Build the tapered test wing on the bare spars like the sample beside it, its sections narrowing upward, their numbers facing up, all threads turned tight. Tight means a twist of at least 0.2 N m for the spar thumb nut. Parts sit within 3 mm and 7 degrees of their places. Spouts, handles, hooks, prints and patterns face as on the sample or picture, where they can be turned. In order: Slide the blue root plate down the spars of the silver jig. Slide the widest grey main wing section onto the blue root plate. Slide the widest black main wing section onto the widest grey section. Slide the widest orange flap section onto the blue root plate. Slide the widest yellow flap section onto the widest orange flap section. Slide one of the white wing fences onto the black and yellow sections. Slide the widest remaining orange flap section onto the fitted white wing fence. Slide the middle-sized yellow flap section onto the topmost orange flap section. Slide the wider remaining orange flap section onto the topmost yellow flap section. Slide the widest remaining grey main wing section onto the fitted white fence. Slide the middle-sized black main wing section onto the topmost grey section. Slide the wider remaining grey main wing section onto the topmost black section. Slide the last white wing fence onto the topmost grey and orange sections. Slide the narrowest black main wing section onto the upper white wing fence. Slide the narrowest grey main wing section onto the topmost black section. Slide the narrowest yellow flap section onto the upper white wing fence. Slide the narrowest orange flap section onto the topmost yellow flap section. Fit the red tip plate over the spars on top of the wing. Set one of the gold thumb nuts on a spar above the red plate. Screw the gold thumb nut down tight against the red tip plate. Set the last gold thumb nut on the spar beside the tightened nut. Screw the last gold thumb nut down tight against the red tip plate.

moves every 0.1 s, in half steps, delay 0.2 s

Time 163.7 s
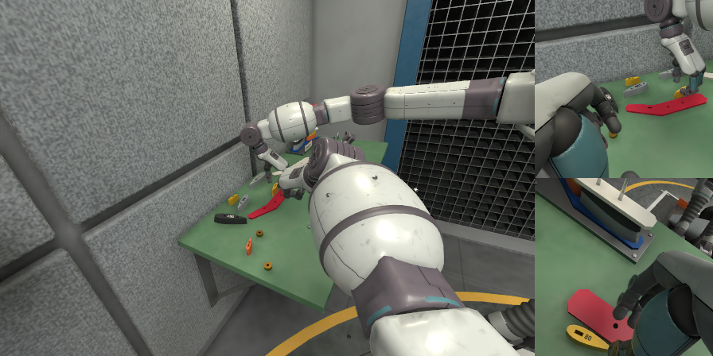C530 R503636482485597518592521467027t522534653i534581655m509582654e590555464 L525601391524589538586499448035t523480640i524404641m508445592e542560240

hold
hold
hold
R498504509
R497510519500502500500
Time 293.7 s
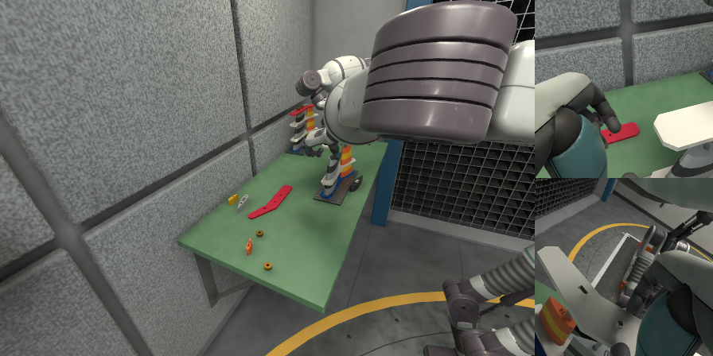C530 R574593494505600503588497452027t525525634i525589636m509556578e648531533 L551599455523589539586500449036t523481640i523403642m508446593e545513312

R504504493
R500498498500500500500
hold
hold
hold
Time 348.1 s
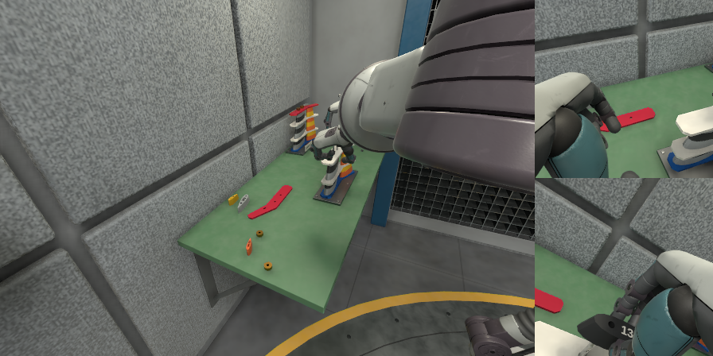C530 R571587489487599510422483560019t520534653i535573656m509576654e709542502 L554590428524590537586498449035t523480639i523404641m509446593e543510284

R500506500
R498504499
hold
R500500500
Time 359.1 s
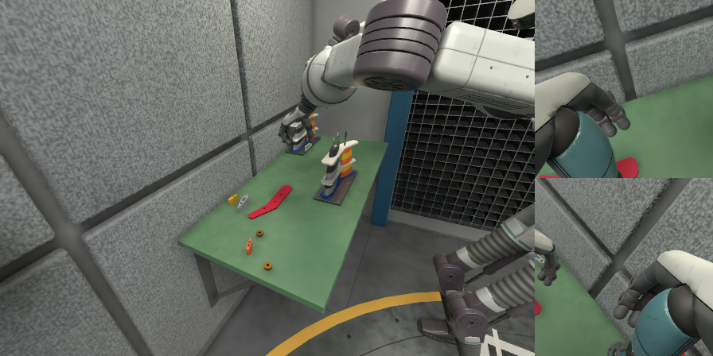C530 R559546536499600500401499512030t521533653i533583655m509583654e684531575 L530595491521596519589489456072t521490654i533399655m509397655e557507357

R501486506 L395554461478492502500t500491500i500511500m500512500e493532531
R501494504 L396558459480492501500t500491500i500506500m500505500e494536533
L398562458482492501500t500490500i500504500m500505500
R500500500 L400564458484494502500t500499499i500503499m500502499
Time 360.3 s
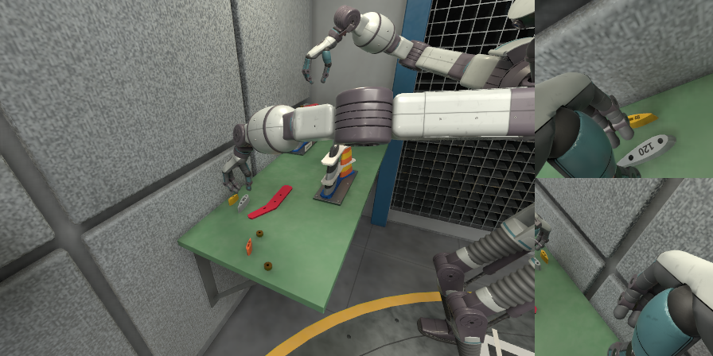C530 R559540538500600500401500512030t521533653i533583655m509583654e684528574 L467633463521598494593478470035t521470653i534414654m509415654e553540374

L486512495
R500500500
L498502499
hold
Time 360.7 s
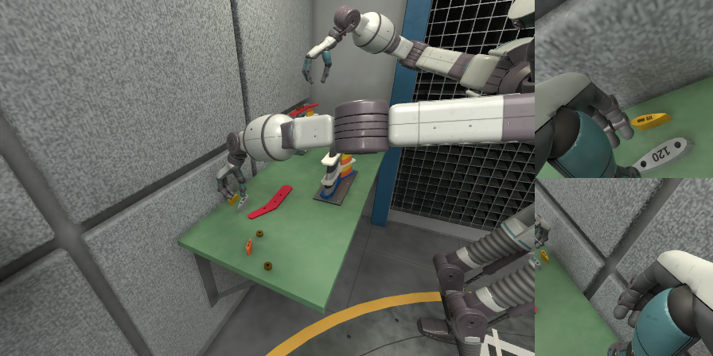C530 R559540538500600500401500512030t521533653i533583655m509583654e684528574 L461637461520598494593479470035t521470653i534414654m509414654e554547378

hold
L508504506
L515512511
L518524512
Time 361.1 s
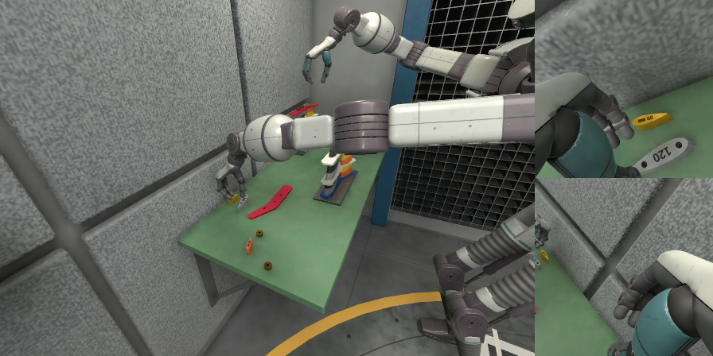C530 R559540538500600500401500512030t521533653i533583655m509583654e684528574 L461638460520598494593479470035t521470653i534414654m509414654e554547377

L518534512e502508508
L513542509e503516512
L503542503e503524512
L500538500e502526510
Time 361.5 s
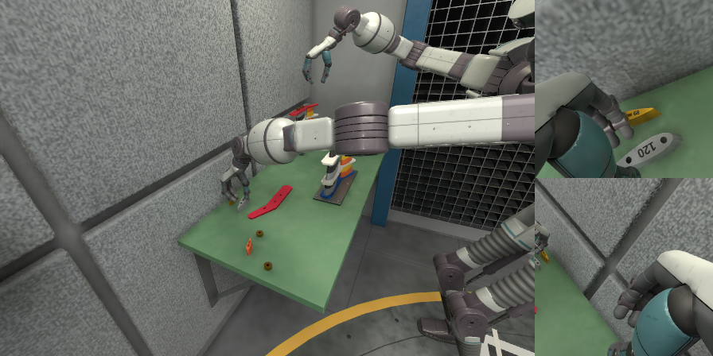C530 R559540538500600500401500512030t521533653i533583655m509583654e684528574 L465643463520598493593479470035t521470653i534414654m509414654e554548378

L500528500t500498500i500501500m500502500e502518508
L500514500t500495500i500504500m500505500
L500508500
Lt500496500i500504500m500504500
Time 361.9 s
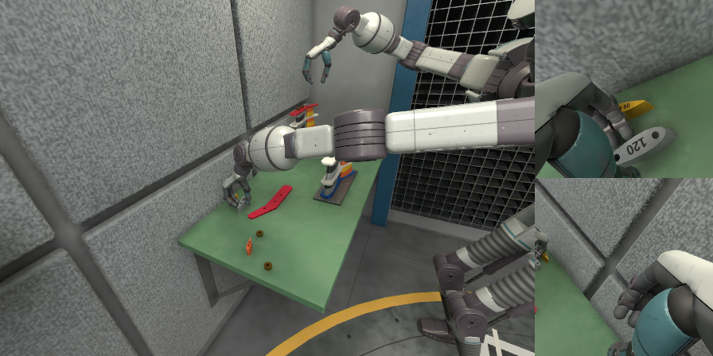C530 R559540538500600500401500512030t521533653i533583655m509583654e684528574 L465650463520598493593479470034t521469653i534415654m509415654e555553380

Li500501500
Lt501489497i499505499m500506498
Lt500499500i500502500m500503500
Lt500498500i500504500m500504500
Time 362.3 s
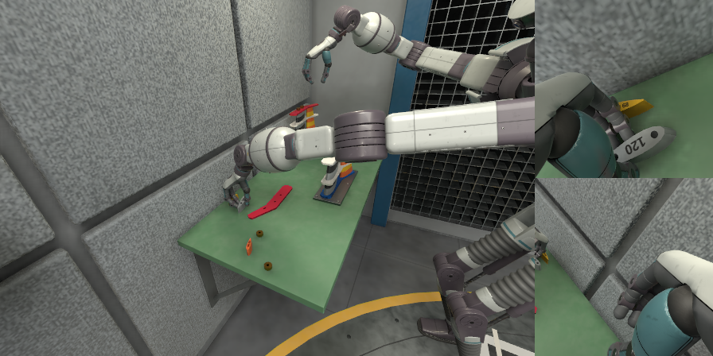C530 R559540538500600500401500512030t521533653i533583655m509583654e684528574 L465651463520598494593479470025t522465653i534419654m509420654e555553381

Lt500498500i500501500m500501500
Lt502482495i499507498m499507497
Lt503470489i498513496m499512494
Lt504468487i498515495m499514493
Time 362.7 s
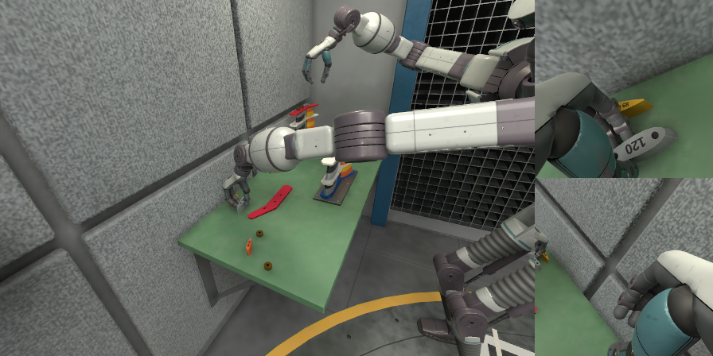C530 R559540538500600500401500512030t521533653i533583655m509583654e684528574 L465651463520598494593479470019t522462653i534421654m509424654e555553381

Lt504469487i498518494m499516493
Lm499517493
Li497518494
hold
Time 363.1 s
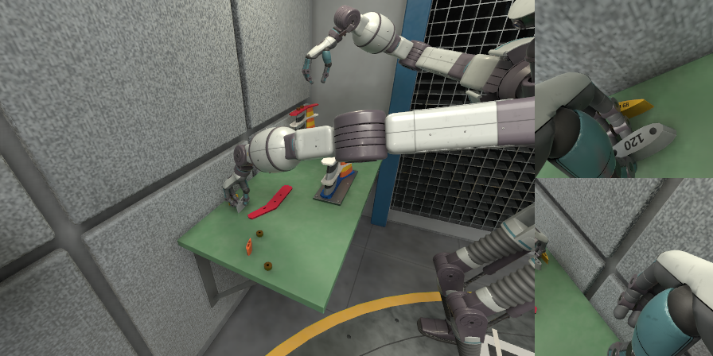C530 R559540538500600500401500512030t521533653i533583655m509583654e684528574 L465651463520598494593479470014t522457651i534421654m509424654e555553380

L500498500
L498486500
L494470501500502498500
L495440505500514500500
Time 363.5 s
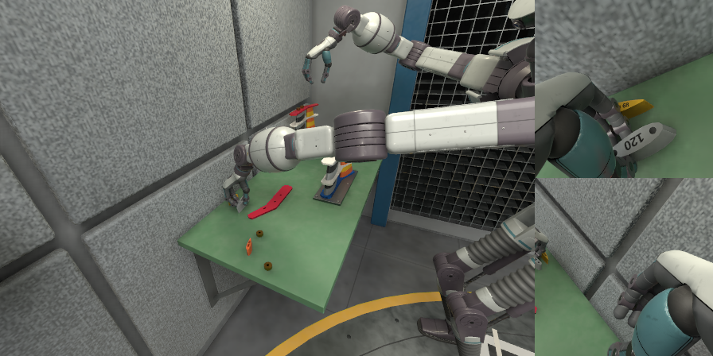C530 R559540538500600500401500512030t521533653i533583655m509583654e684528574 L465651463520598494593479470014t522457652i533421654m509425654e555553380

L505420511500530500500
L535416516500546500500e491448457
L565430520502556500500e487452443
L578438521502562500500e491462440
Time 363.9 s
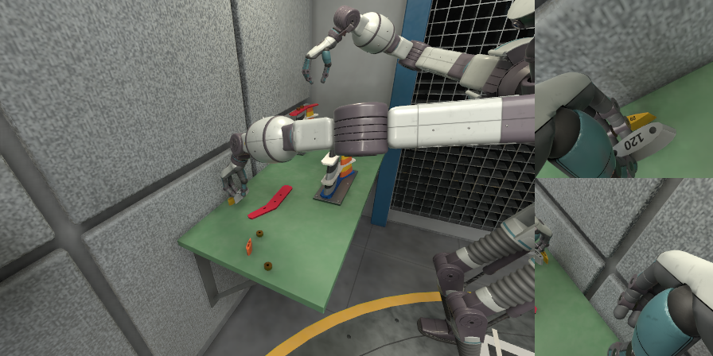C530 R559540538500600500401500512030t521533653i533583655m509583654e684528574 L466637465518598490587479456014t522457652i533421654m509425654e554548378

L582448522500564498500e494478454
L582452522500564498500e496488462
L580456523501564496500e499492471
L576456524501564496500t502471488i498519493
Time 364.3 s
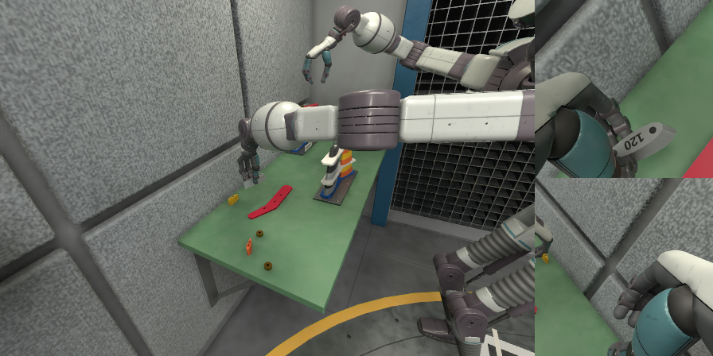C530 R559540538500600500401500512030t521533653i533583655m509583654e684528574 L482624469511598483559480422014t522457652i533421654m509425654e552539366

L574454522500562498500
L574456522500562498500
L573454520500564498500e499498511
L571454521499564496500e501494518
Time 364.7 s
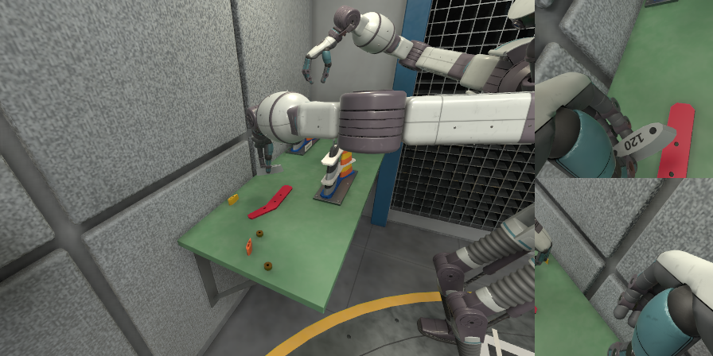C530 R559540538500600500401500512030t521533653i533583655m509583654e684528574 L498615473502598480517480404014t522457652i534421654m509425654e552538361

L570452523499564496500e502494524
L568456524500564498500e502496531
L568454522500564498500e504494530
L568452522500562498500e503490536
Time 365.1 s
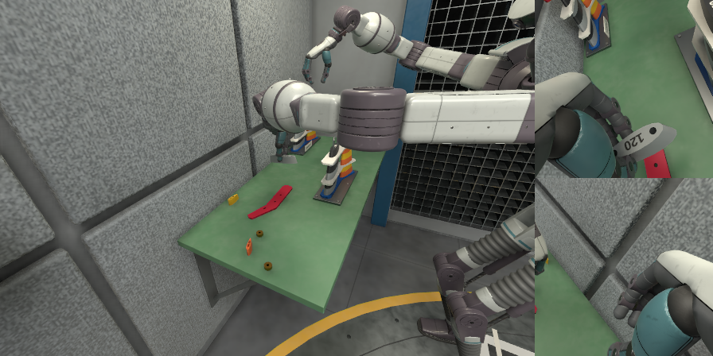C530 R559540538500600500401500512030t521533653i533583655m509583654e684528574 L513605478493598481470480407014t522457652i534421654m509425654e552537363

L568452522498562499500e505486544
L568452522498564499500e508486546
L570452521498564499500e508484547
L571456521498564499500e510482547
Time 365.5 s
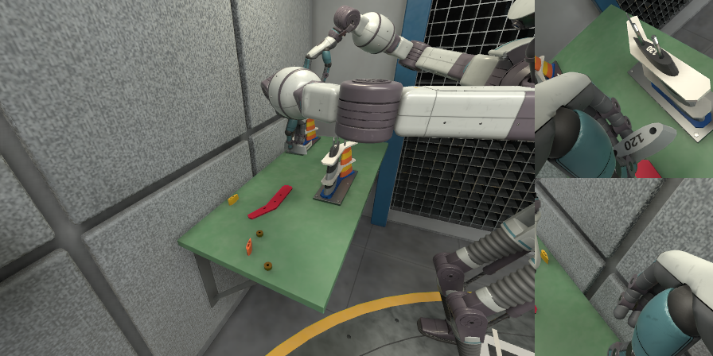C530 R559540538500600500401500512030t521533653i533583655m509583654e684528574 L527594482485598486431480431014t522457652i534421654m509425654e553534370

L572456523498564499500e512482553
L576456522498562499500e512484548
L580464521498562499500e513484550
L586468521498564499500e515482550
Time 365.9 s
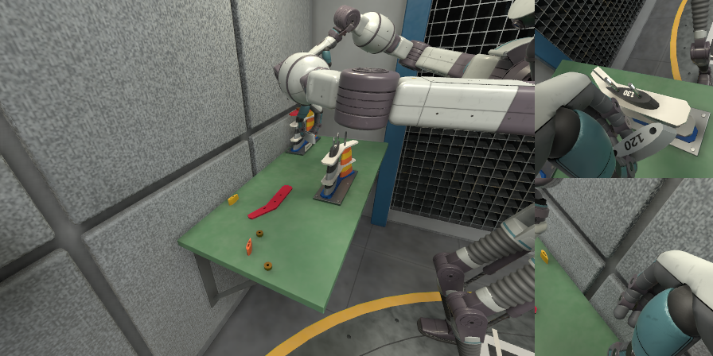C530 R559540538500600500401500512030t521533653i533583655m509583654e684528574 L542584487480598495407480471014t522457652i534421654m509425654e555530379

L590474520498564500500e515486550
L591488518498558500500e513494544
L586496515498552499500e513496536
L573504510500544498500e510500530
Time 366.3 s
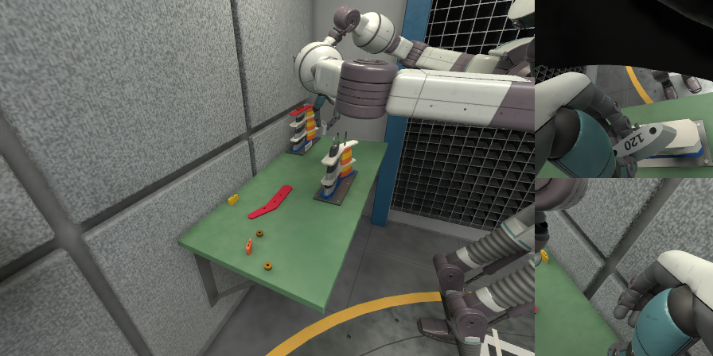C530 R559540538500600500401500512030t521533653i533583655m509583654e684528574 L560578492479598504404479516014t522457652i534421654m509425654e557527388

L560506509500536500500e509500527
L541512506498524500500
L524512504498516499500
L511512501500508498500
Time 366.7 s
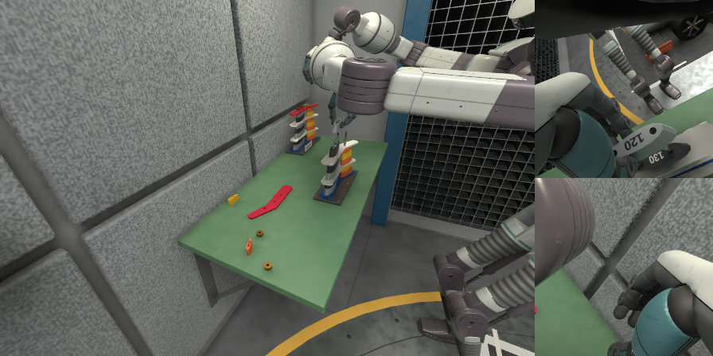C530 R559540538500600500401500512030t521533653i533583655m509583654e684528574 L575578494482598510413479545014t522457652i534421654m509425654e560527395

L504508501
L500502500500500500500
hold
hold
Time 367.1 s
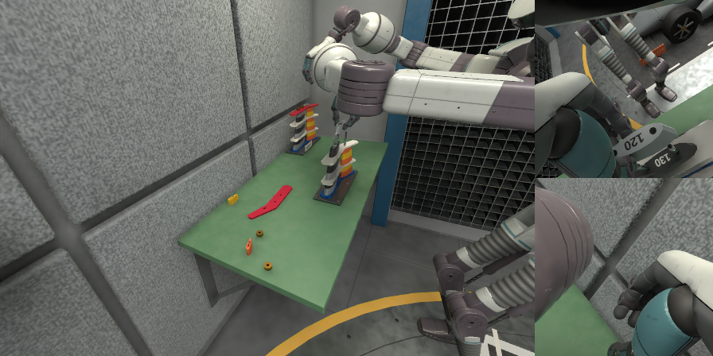C530 R559540538500600500401500512030t521533653i533583655m509583654e684528574 L577581495483598511416480549014t522457652i534421654m509425654e560528397

L500500500
hold
L494500501497500495500e503494505
L488500503495500489500e505490513
L485500506492500486500e509488518
L483504504492500484500e508498525
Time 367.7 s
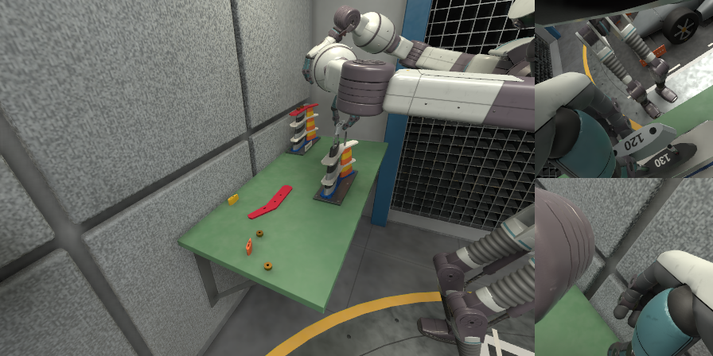C530 R559540538500600500401500512030t521533653i533583655m509583654e684528574 L577581495484598510415481550014t522457652i534421654m509425654e560528397

L487502505495500487500
L494502501496500493500
hold
hold
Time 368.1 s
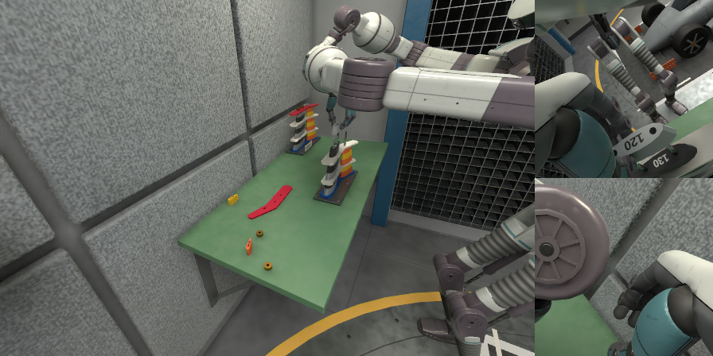C530 R559540539500600500401500512030t521533653i533583655m509583654e684528574 L574581495495600505414494550014t522457652i534421654m509425654e562527401

L500500500
hold
hold
hold
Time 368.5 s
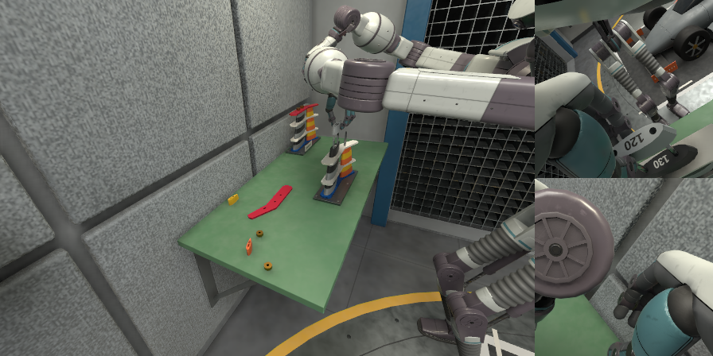C530 R559540538500600500401500512030t521533653i533583655m509583654e684528574 L574581495496600504414495550014t522457652i534421654m509425654e562528402

L500502500
L500504498
L500508498
L498510500
L498510500
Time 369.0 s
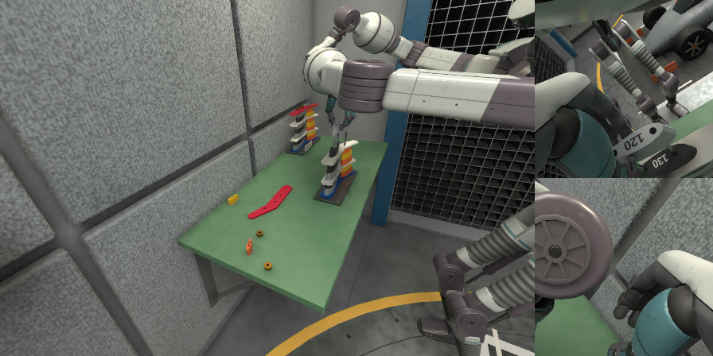C530 R559540538500600500401500512030t521533653i533583655m509583654e684528574 L574582495496600504414495550014t522457652i534421654m509425654e562528402

L500510500
L500510500
L500510500
L500510500
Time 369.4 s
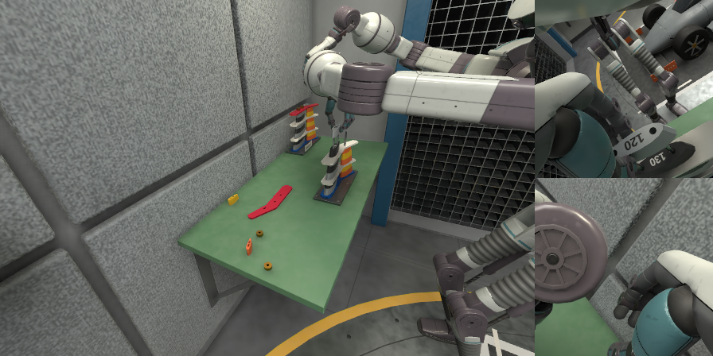C530 R559540538500600500401500512030t521533653i533583655m509583654e684528574 L574584495496600504414495550014t522457652i534421654m509425654e562529401

L500512500
L500512500
L500512500e500500500
L500510500
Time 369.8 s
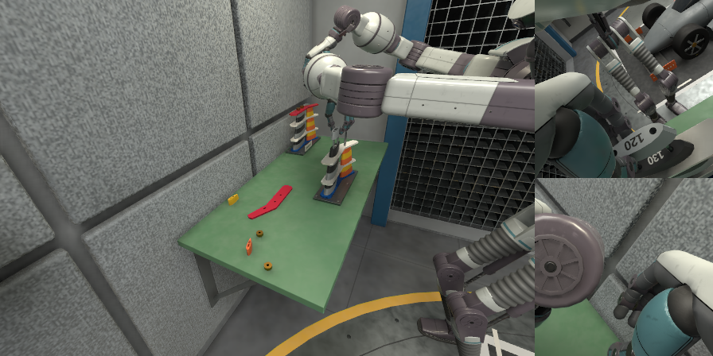C530 R559540538500600500401500512030t521533653i533583655m509583654e684528574 L574586495496600504414495550014t522457652i534422654m509425654e562531402

L500510500
L500512500
L500510500
L500508500
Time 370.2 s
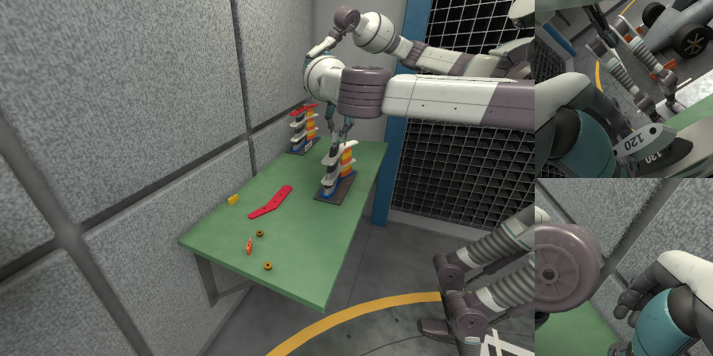C530 R559540538500600500401500512030t521533653i533583655m509583654e684528574 L574589495496600504414495550014t522457652i534422654m509425654e562532402

hold
hold
hold
L500506500
L500514500
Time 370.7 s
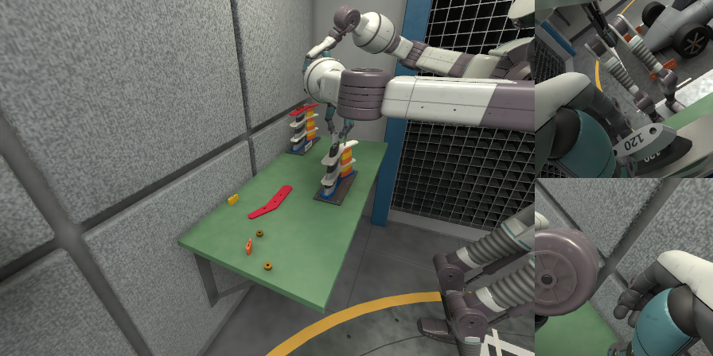C530 R559540538500600500401500512030t521533653i533583655m509583654e684528574 L574590495496600504414495550014t522457652i534422654m509425654e561533402

L500522500
L500526500
L500524500e500508498
L500518500e500504498
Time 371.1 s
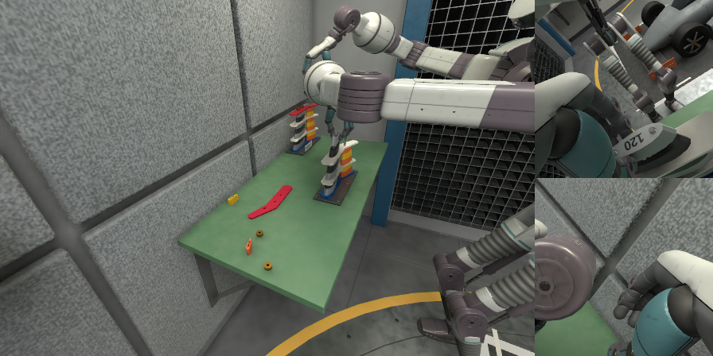C530 R559540538500600500401500512030t521533653i533583655m509583654e684528574 L574594495496600504414495550014t522457652i534422654m509425654e561534402

L500508500e500502500
L500506500t502478492i498515495m499512495e500502500
Lt501492498i499505499m500504499
Lt500501500i500499500m500499500
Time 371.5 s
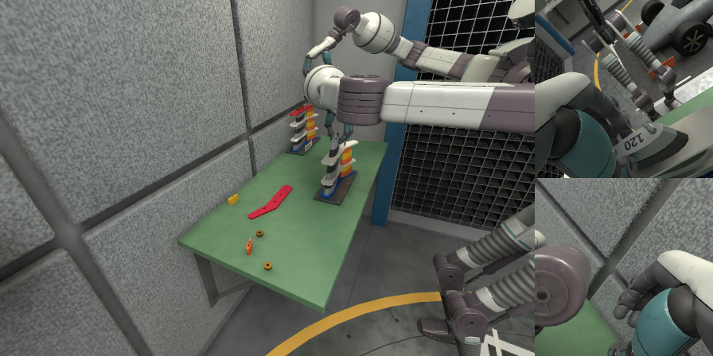C530 R559540538500600500401500512030t521533653i533583655m509583654e684528574 L574597495496600504414495550014t522457652i534422654m509425654e561536401

hold
Li500499500
Lt500500499m500499500
Lt500502500i500497500m500497500
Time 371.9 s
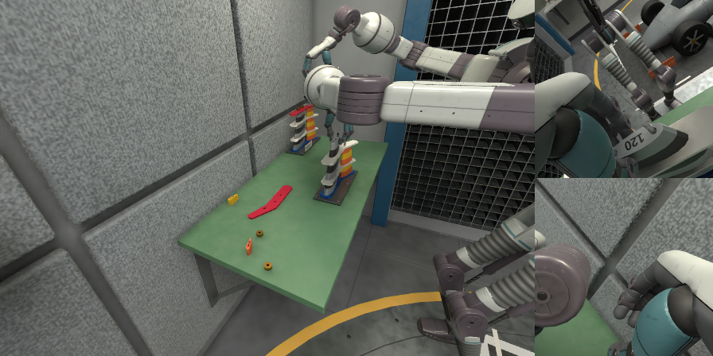C530 R559540538500600500401500512030t521533653i533583655m509583654e684528574 L574597495496600504414495550018t522459652i534419655m509423655e561536402

Lt500508500i500494499m500492499
Lt499509501i500494499
Li500497500m500496500
Li500500501
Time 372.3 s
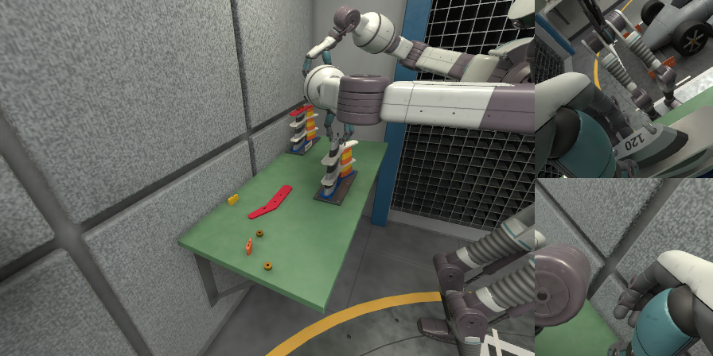C530 R559540538500600500401500512030t521533653i533583655m509583654e684528574 L574597495496600504414495550027t522463652i534416654m509418654e561536402

Lt500501501i500502501
hold
hold
hold
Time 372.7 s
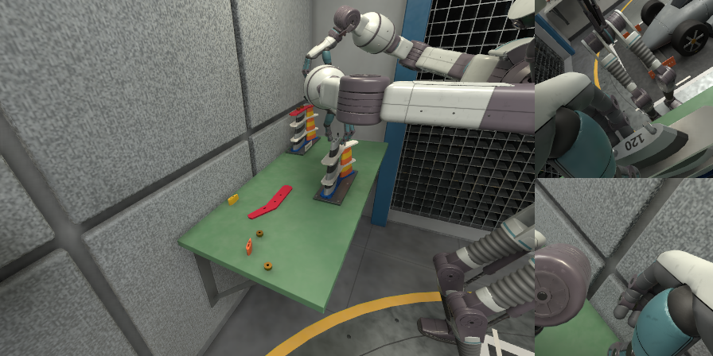C530 R559540538500600500401500512030t521533653i533583655m509583654e684528574 L574597495496600504414495550034t521469653i534415655m509415654e561536402

L500484500t500502500i500499500m500498500
L500464500500498500500t500504500i500497500m500496500
L500434500500490500500e500466492
L493418496500480498500e498456484
L457434478500464498500e487470458
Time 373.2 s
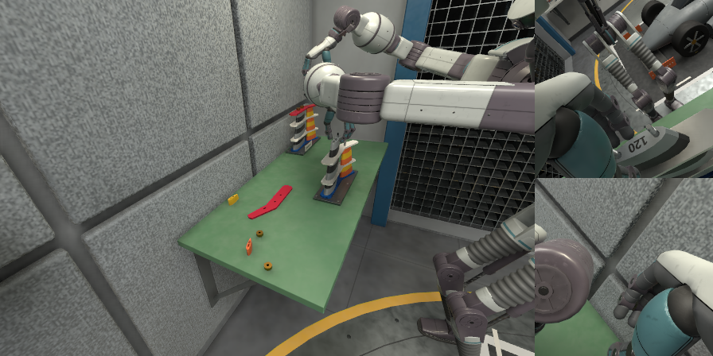C530 R559540538500600500401500512030t521533653i533583655m509583654e684528574 L574594495496600504414495550036t521470653i534414655m509414654e561534401

L419470457500450498500e476492430
L395504444501440498500e470506409
L390524444501436498500e472516408
L397536446500434498500e477522411
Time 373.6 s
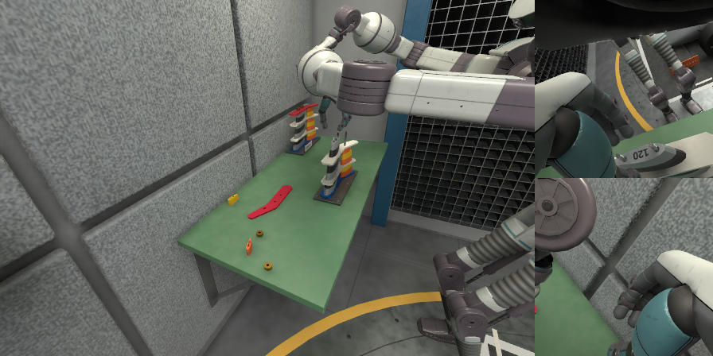C530 R560540539499600500401499512030t521533653i533583655m509583654e684528574 L566581491496600502404495527040t521472653i534412655m509411654e559528393

L405538450500434498500e482522414
L409538453502436500500e486522413
L411540453502436500500e489522416
L411544453502434500500e492520420
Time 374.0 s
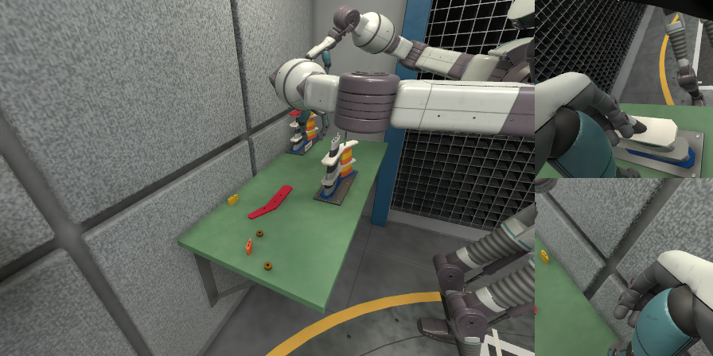C530 R559540538500600500401500511030t521533653i533583655m509583654e684528574 L543587479497600500403497478040t521473653i534412655m509412654e554532374

L412548455502434500500e495520423
L416550455502436500500e499520424
L418552455502436500500e500518430
L419550457502436501500e502514435
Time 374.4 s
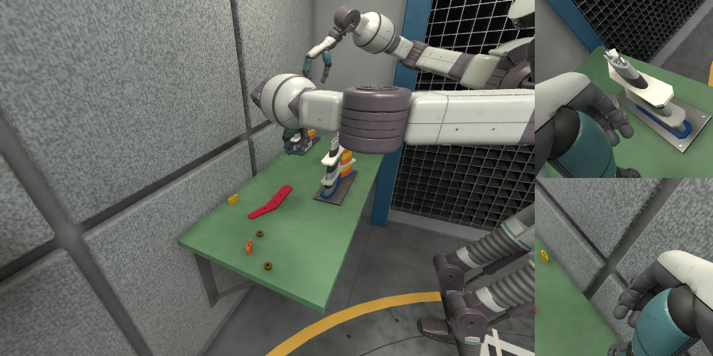C530 R559540538500600500401499512030t521533653i533583655m509583654e684528574 L524596470498600499425498434040t521473653i534412655m509411654e552536358

L419556457500434502500e503514441
L419558459502434501500e504514445
L417558459502436501500e505510455
L415560460502436501500e504504468
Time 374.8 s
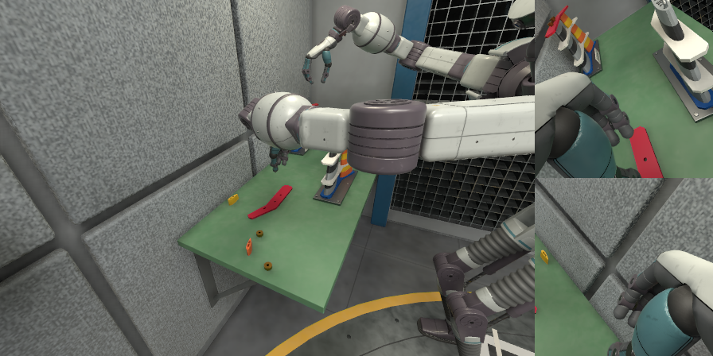C530 R559540538500600500401500512030t521533653i533583655m509583654e684528574 L506608460500600498464498407040t521473653i534412655m509411654e552540344

L413562460502434501500
L411566459500434502500
L411568461501438504500
L414564464501444504500e499500513
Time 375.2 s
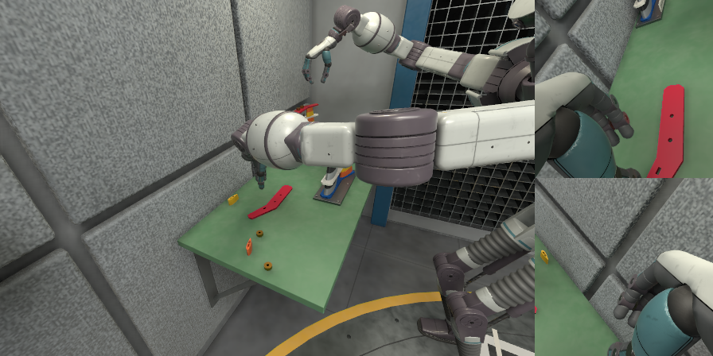C530 R559540538500600500401500512030t521533653i533583655m509583654e684528574 L488620451502600499513499401040t521473653i534412655m509411654e553541338

L426556468501452504500e497496521
L442542476501464504500e497498521
L459530484499476504500
L475520492499486502500
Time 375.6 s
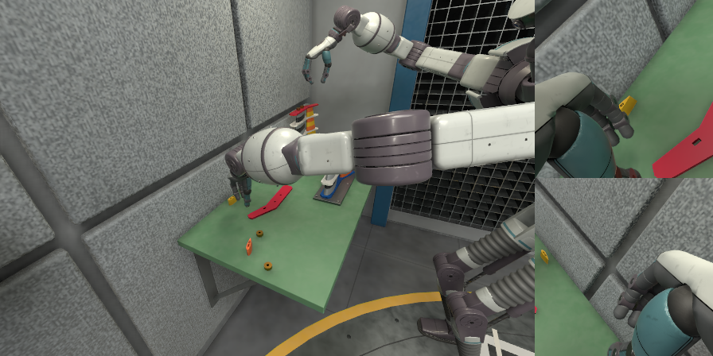C530 R559540538500600500401500512030t521533653i533583655m509583654e684528574 L470634443502600500553499415040t521473653i534412655m509411654e553543340

L489510497499494502500
L496504499
hold
hold
